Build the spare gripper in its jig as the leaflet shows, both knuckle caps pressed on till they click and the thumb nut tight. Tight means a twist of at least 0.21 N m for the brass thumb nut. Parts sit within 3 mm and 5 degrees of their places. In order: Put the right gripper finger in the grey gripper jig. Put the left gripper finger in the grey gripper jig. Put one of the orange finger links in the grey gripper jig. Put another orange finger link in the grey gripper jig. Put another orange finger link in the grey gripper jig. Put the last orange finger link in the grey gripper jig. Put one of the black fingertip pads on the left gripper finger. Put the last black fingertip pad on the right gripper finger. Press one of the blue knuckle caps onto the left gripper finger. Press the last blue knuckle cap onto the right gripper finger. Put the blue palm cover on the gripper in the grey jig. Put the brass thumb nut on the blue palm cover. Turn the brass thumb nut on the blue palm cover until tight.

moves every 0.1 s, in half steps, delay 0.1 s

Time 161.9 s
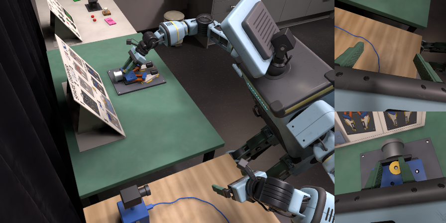C544 R446714546435570471458499591036e554667589 L554693368466571562588500548110e646673317

R527520499
R523520488
R511520474
R491520471
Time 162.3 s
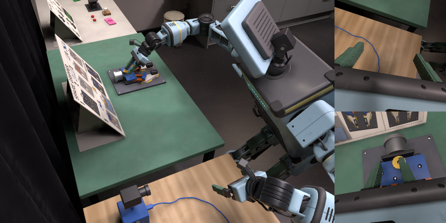C544 R450714545434570471458499591036e557667591 L555693369466571562588500548110e646673317

R476520476
R470520498
R476520522e484498486 Le500502500
R494520535
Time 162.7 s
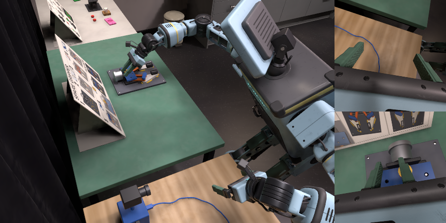C544 R445714541435570470458499591035e552667587 L554693368466571562588500548110e646674317

R514514540
R529516530
R543516509
R536514479
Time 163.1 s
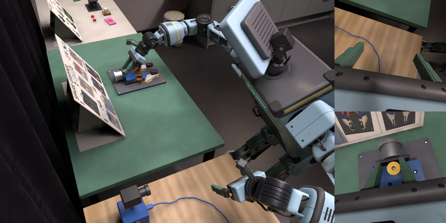C544 R447716548435570471458499591037e555667589 L554693369466571562588500548110e646674317

R512500455
R492500447
R477504449
R467512463
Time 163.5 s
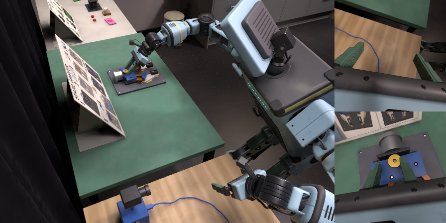C544 R449715547434571475462497592040e557667591 L555693370466571562588500548110e645674318

R467516477
R495504498500500500500
hold
hold
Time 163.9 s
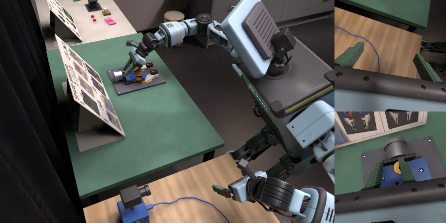C544 R446714543435571474461497592036e553666588 L555693368466571562588500548110e646674317

hold
hold
hold
R499506498502498499500
